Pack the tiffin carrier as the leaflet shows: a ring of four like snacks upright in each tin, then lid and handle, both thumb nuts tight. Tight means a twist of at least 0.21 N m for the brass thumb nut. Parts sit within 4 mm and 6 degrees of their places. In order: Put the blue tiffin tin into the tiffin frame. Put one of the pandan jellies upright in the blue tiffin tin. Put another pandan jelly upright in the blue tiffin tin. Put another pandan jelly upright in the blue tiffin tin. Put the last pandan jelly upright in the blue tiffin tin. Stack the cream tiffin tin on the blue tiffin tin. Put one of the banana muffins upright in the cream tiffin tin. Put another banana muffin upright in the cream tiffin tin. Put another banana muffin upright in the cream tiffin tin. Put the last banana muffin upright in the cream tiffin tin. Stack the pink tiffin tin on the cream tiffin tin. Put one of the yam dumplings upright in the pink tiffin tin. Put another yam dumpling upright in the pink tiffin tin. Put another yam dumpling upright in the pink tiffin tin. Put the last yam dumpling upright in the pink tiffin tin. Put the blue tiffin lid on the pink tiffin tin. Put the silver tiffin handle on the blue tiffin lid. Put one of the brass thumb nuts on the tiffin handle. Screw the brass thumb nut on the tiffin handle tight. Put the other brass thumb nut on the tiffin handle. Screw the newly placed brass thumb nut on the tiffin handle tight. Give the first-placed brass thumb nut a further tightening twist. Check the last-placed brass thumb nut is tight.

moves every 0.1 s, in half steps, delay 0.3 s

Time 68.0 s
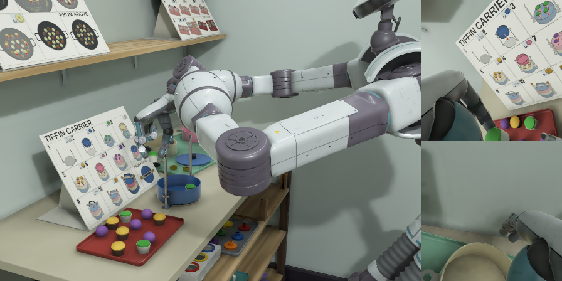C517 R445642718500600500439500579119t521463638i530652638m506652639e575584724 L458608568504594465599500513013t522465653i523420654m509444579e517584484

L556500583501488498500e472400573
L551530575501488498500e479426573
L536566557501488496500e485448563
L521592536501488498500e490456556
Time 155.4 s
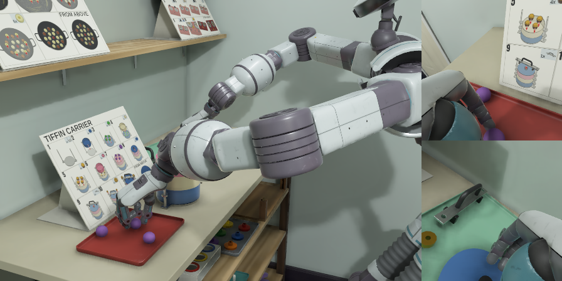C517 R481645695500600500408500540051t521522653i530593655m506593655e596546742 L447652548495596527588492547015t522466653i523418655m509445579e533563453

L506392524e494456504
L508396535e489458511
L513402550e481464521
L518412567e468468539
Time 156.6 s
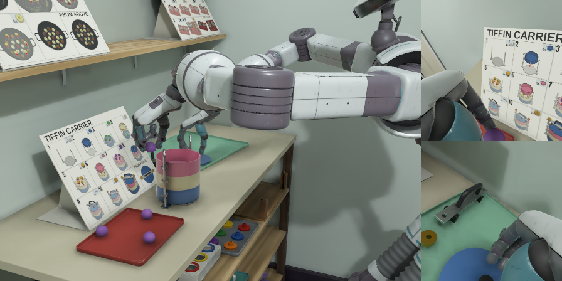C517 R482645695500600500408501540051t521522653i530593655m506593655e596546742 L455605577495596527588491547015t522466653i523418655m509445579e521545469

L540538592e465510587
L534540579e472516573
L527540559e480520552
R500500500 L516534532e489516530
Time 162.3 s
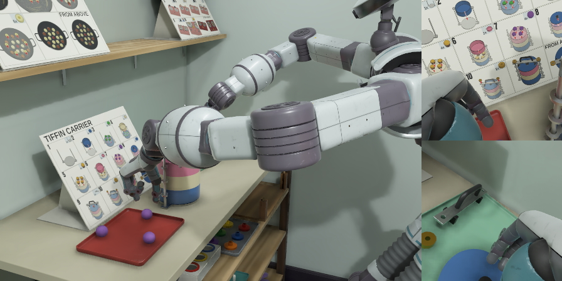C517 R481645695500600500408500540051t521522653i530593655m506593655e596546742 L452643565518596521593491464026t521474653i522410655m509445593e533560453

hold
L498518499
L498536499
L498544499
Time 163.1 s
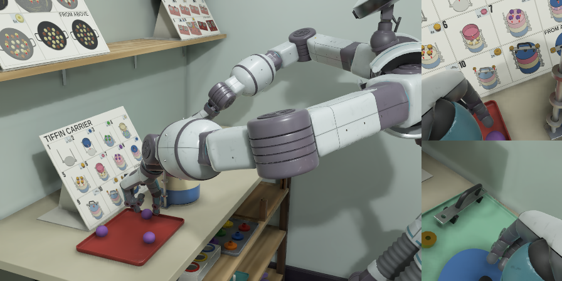C517 R481645695500600500408500540051t521522653i530593655m506593655e596546742 L452652565518596521593490464026t521474653i522410655m509445593e532564454

Lt501497500i501504500
Lt501494500i501507500
Li501507500
Lt500495500i501507500
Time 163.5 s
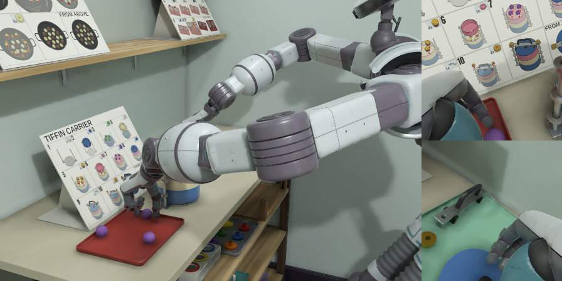C517 R481645695500600500408500540051t521522653i530593655m506593655e596546742 L452653565518596521593491464026t521474653i522410655m509445593e532565455

Lt500495500i501507500
Lt499500500i500502500
Lt500497499i500504499m500500499
Lt501493498i501507498m500500496
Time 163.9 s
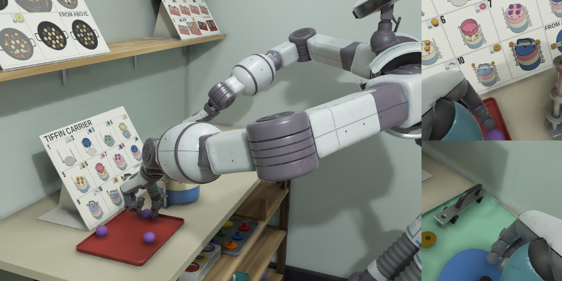C517 R481645695500600500408500540051t521522653i530593655m506593655e596546742 L452653565518596521593491464017t522468654i523417655m509445593e532565455

Lt501490497i501510497
Lm500500496
Lt501489498i501510498m500500496
Lm500500496
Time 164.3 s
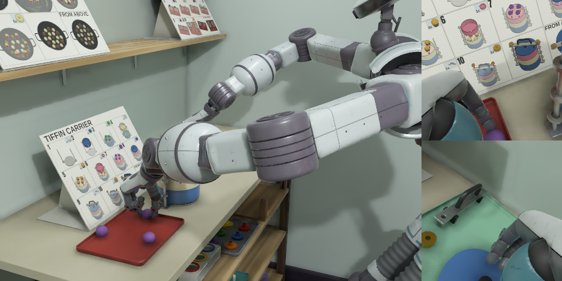C517 R481645695500600500408500540051t521522653i530593655m506593655e596546742 L452653565518596521593491464015t521468653i523419655m509445590e532565455

Lm500500496
L500496500500502500500t501490498m500500496
L500478500
L500454500500506500500m500500496e505476491
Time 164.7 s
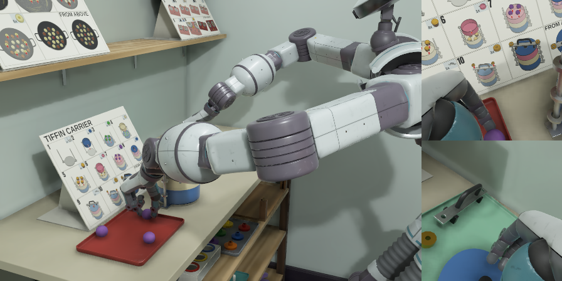C517 R481645695500600500408500540051t521522653i530593655m506593655e596546742 L452653565518596521593491464014t522467653i523419655m509445586e532565455

L500424500500512500500e505466491
L498402499500518500500e505462491
L499392502500522500500m500499498e505464491
L502390505500524500500e501466496
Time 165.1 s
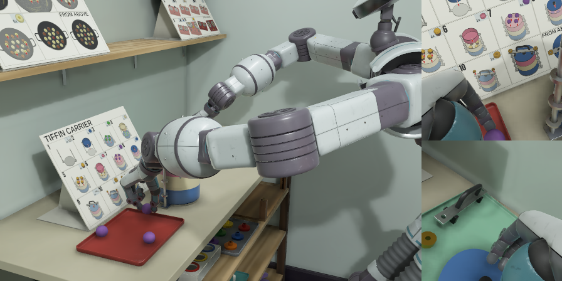C517 R481645695500600500408500540051t521522653i530593655m506593655e596546742 L452647565518596520592491461014t522467653i523419655m509445581e532563454

L507388511501524498500e497466503
L512390519501524498500e492466510
L521398536500524500500e488470515
L532412551498524499500e480474525
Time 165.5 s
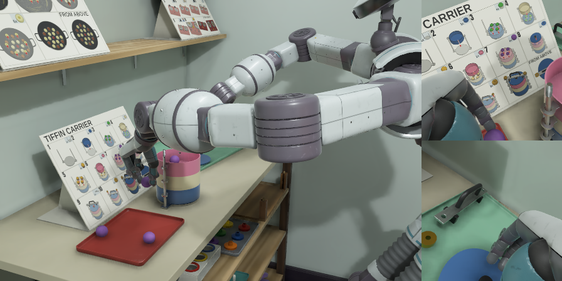C517 R481645695500600500408500540051t521522653i530593655m506593655e596546742 L452625566520596517584492447015t522467653i523419655m509444579e533556452

L546438571499524497500e475478531
L554464584501524498500e471484538
L559490593501524498500e466492545
L561508594500524500500e465500549
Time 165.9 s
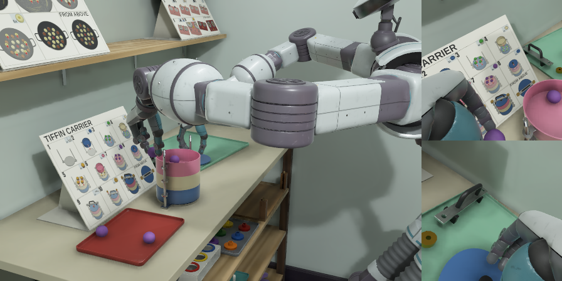C517 R481645695500600500408500540051t521522653i530593655m506593655e596546742 L458605573523596513574491433015t522467653i523419655m509444578e531550455

L559520593500524500500e463508552
L559532588501524498500e466510551
L551546579501522498500
L543546568502518501500
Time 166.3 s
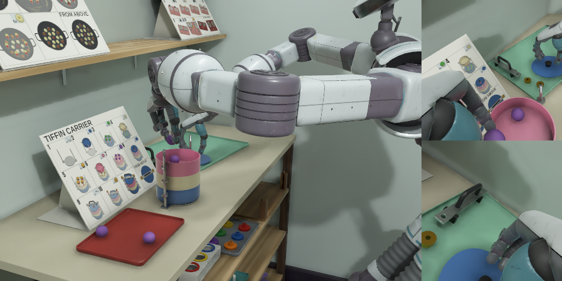C517 R481645695500600500408500540051t521522653i530593655m506593655e596546742 L469603590525596509563491423015t522467653i523419655m509444578e525547463

L529552543500512500500
L514548520500508500500
L504546506
L500544500e500516500
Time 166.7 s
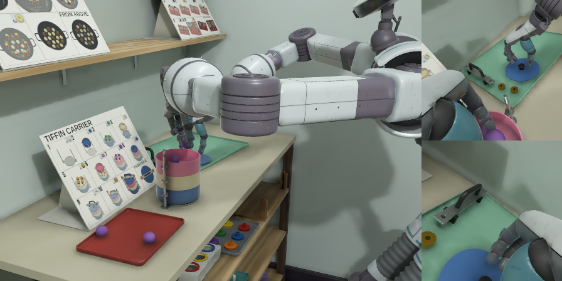C517 R481645695500600500408500540051t521522653i530593655m506593655e596546742 L480612608526596505549491413015t522467653i523419655m509444578e518551474

L501528498
L500510500
hold
hold
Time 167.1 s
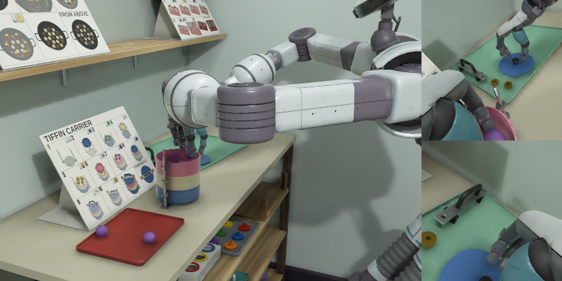C517 R481645695500600500408500540051t521522653i530593655m506593655e596546742 L481622609527596504547491412015t522467653i523419655m509444578e516555477

L499512502503500499500
L499526504
L499532502
L499526502t501493499i501508498
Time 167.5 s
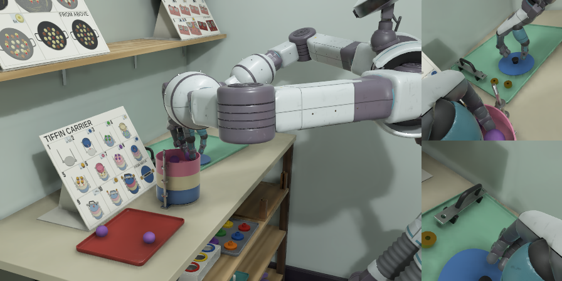C517 R481645695500600500408500540051t521522653i530593655m506593655e596546742 L481622610527596504547491412015t522467653i523419655m509444578e516555477

L500516500t500498500i500503500
Lt500501500i500499500
hold
Li500499500
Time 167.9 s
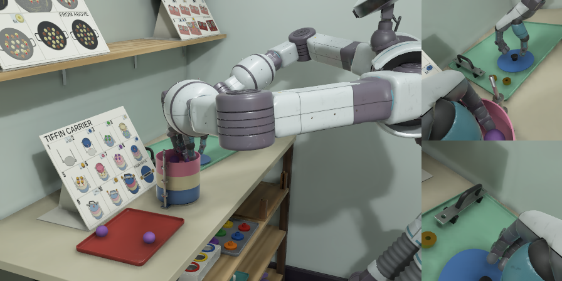C517 R481645695500600500408500540051t521522653i530593655m506593655e596546742 L481628610527596505547491412015t521467653i523419655m509444578e516559477

Lt500501500i500499500
Lt500503500i499497500
Lt500506500i499493499m500501504
Li499494499m500502508
Lt500502500i500497499m500501510
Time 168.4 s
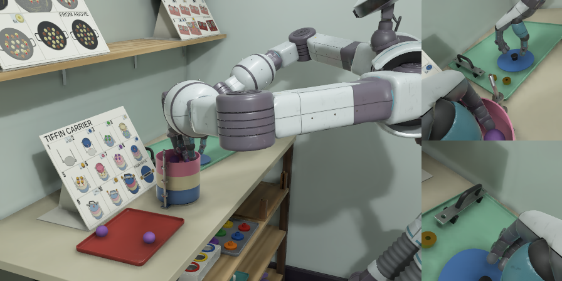C517 R481645695500600500408500540051t521522653i530593655m506593655e596546742 L481628610527596505547491412018t521469653i523417656m509444578e516559477

Lt500499500m500501509
Lt500498500i500501500m499500506
Lm499500504
hold
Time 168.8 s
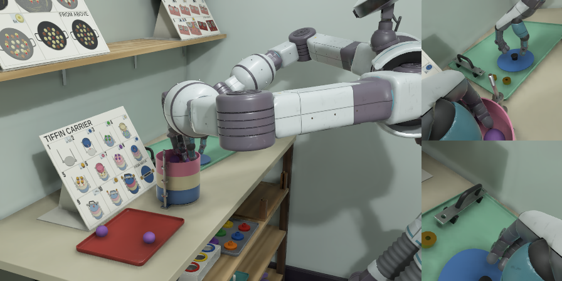C517 R481645695500600500408500540051t521522653i530593655m506593655e596546742 L481628610527596505547491412025t521474653i522411655m509446587e516559477

hold
L500478500
L500456500e499474497
L501442498499502502500
L502444488497504503500t500502500i500498500
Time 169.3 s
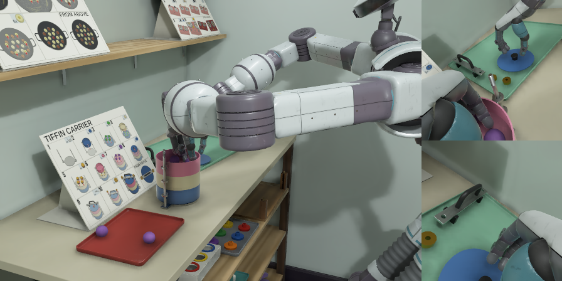C517 R481645695500600500408500540051t521522653i530593655m506593655e596546742 L481628610527596505547491412023t521472653i522411655m508446592e516559477

L500448460496506509500
L499464429494510515500t500502500e534478444
L495480406494514517500e543484433
L491490398495516519500e548490428
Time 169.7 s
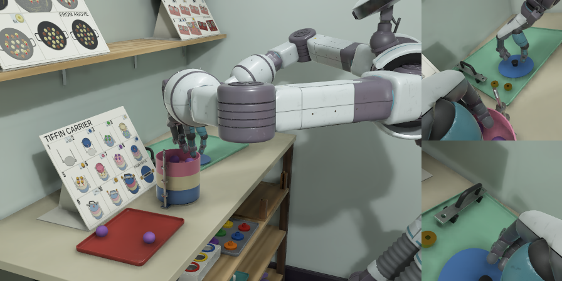C517 R481645695500600500408500540051t521522653i530593655m506593655e596546742 L481618609526597504546491412023t521472653i522411655m508446592e517554476

L486510394493516519500e551506427
L477514397494516521500e554508431
L472524398495516519500e550512440
L470530399495514519500e552512443
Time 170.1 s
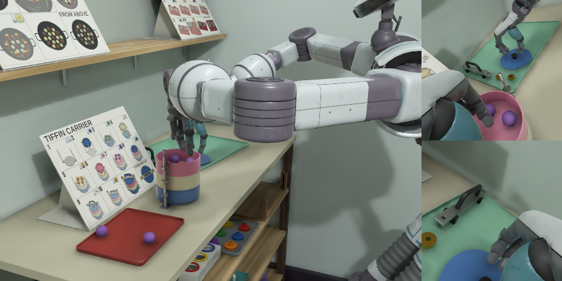C517 R481645694500600500408500540051t521522653i530593655m506593655e596546742 L480613591514599499539494408026t521474653i522410655m508446592e525551463

L469536401495514519500e553516445
L468532404496514522500e553514450
L468540404496514522500e552516453
L468544404497516520500e550518457
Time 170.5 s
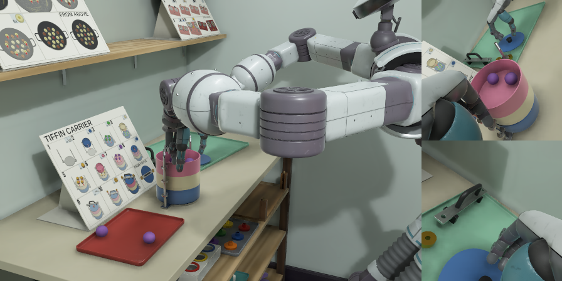C517 R481645695500600499408500540051t521522653i530593655m506593655e596546742 L475617572500600495530496405026t521474653i522410655m508446592e536553449

L467548406499516521500e549514461
L467552411499514521500
L473564419499514521500
L478568434499512519500
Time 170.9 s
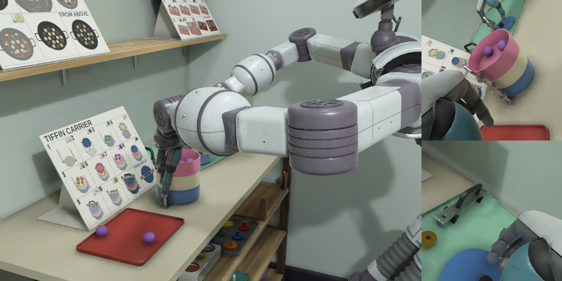C517 R481645695500600500408500540051t521522653i530593655m506593655e596546742 L467624552484599494520497402026t521474653i522410655m508446592e547557439

L486564458
L494548483500502504500
L497526497
hold
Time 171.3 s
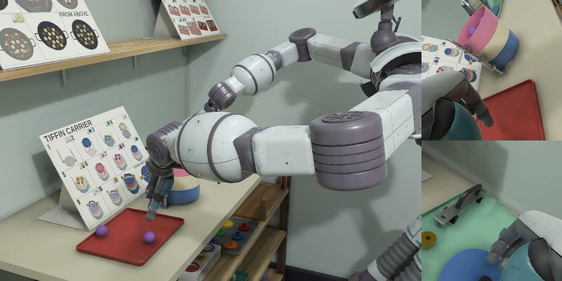C517 R481645695500600500408500540051t521522653i530593655m506593655e596546742 L460638532468595496509499400026t521474653i522410655m508446592e556560433

hold
hold
L502520501
L504538501
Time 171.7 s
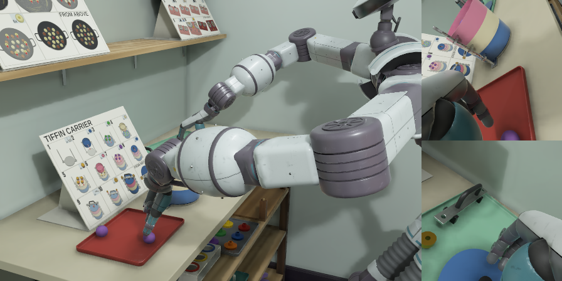C517 R481645695500600500408500540051t521522653i530593655m506593655e596546742 L459645530466594497508500400026t521474653i522410655m508446592e556563432

L504544501
L500536500
L500522500
hold
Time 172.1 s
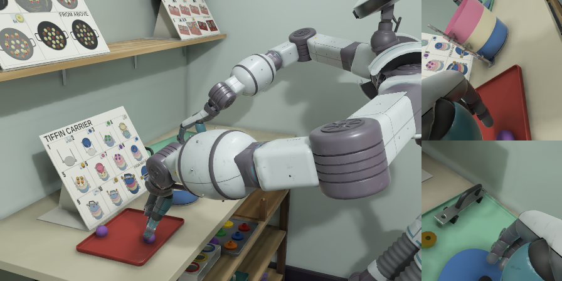C517 R481645695500600500408500540051t521522653i530593655m506593655e596546742 L459647530466594497508499400026t521474653i522410655m508446592e556564433

hold
Lt500498500i500502500
Lt500494500i500505500
hold
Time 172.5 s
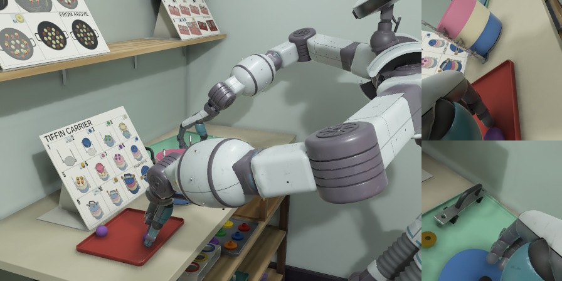C517 R481645695500600500408500540051t521522653i530593655m506593655e596546742 L459653530466594497508500400026t521474653i522410655m508446592e555565433

Lt500495500i500505500
Lt500496500i500505500
Lt500496500i501505500
Lt500496500i501505500
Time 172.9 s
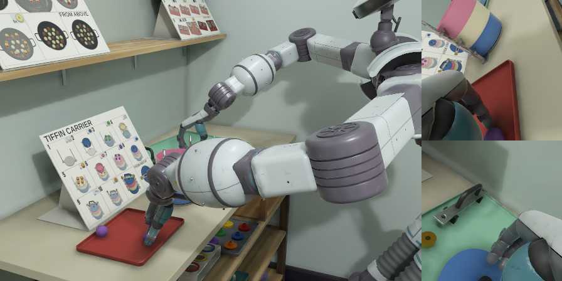C517 R481645695500600500408500540051t521522653i530593655m506593655e596546742 L459653530466594497508500400020t521470653i522413655m508446592e555565433

Lt500498499i500503499
Lt500495498i500506498m500500498
Lt501491498i501509498m501500496
Lt501491498
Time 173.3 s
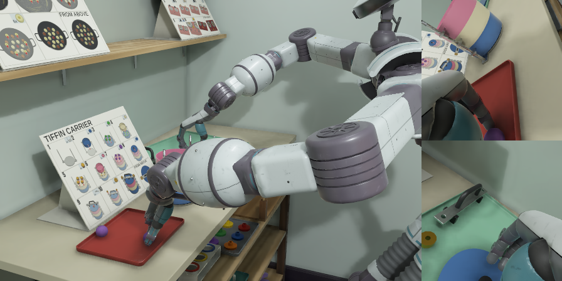C517 R481645695500600500408500540051t521522653i530593655m506593655e596546742 L459653530466594497508500400015t521467654i523417655m508446592e555565433

Lm500500496
Lt501491498i501509498m500500496
Lm500500496
Lm500500496
L500496500
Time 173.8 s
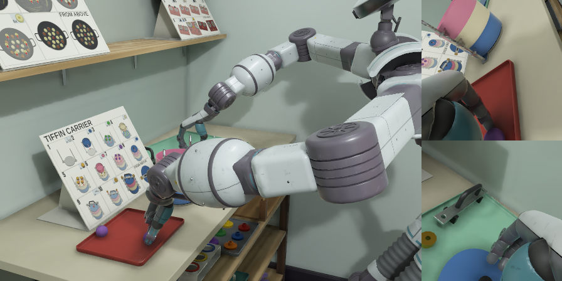C517 R481645695500600500408500540051t521522653i530593655m506593655e596546742 L459653530466594497508500400014t522466653i523418655m509446588e555565433

L500478500m500500496e501486498
L501454503
L501426515500496500500
L501408530501492498500m500499498
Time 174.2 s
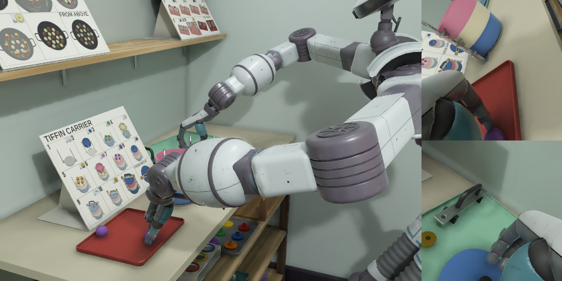C517 R481645695500600500408500540051t521522653i530593655m506593655e596546742 L460653530466594497508499400014t522466653i523418655m509446583e555565433

L503402548501490498500
L504408563498490499500e475472516
L503416576498490499500
L503422582500492500500
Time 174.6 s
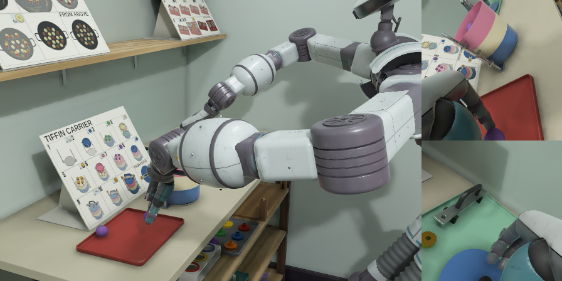C517 R481645695500600500408500540051t521522653i530593655m506593655e596546742 L460639533466594496511500401014t522466653i523418655m509446580e556561433

L505428588501492498500
L507434590500490500500
L506438596500490500500e446474548
L507444599500492500500e443470553
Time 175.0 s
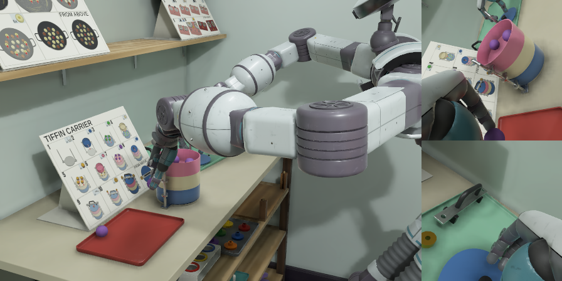C517 R481645695500600500408500540051t521522653i530593655m506593655e596546742 L461619550467594493518499402014t522466653i523418655m509445579e549556437

L506450603500492500500
L507462605500490500500
L506472609502490501500
L506486609502492501500e438486584
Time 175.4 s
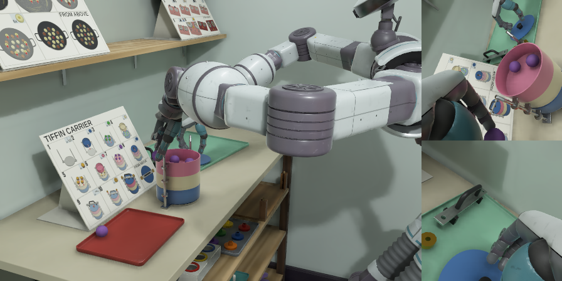C517 R481645695500600500408500540051t521522653i530593655m506593655e596546742 L462606570468594491525499403014t522466653i523418655m509445579e538551448

L507514601499492502500e444494579
L506538586499492502500e454508570
L504570557e472530547
L502588529e484540524
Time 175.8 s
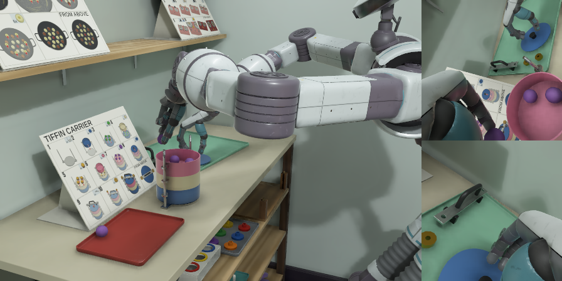C517 R481645695500600500408500540051t521522653i530593655m506593655e596546742 L463602593469594489532499405014t522466653i523418655m509445579e524548464

L502584507e495538507
L503562499
L499522497
L503514497
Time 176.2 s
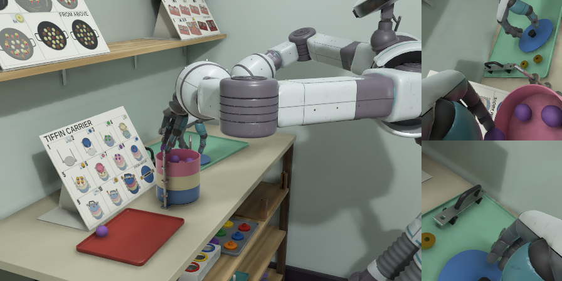C517 R481645695500600499408500540051t521522653i530593655m506593655e596545742 L464617604469594487535499406014t522466653i523418655m509445579e517552475

hold
L500500500
L498504499
L498514499
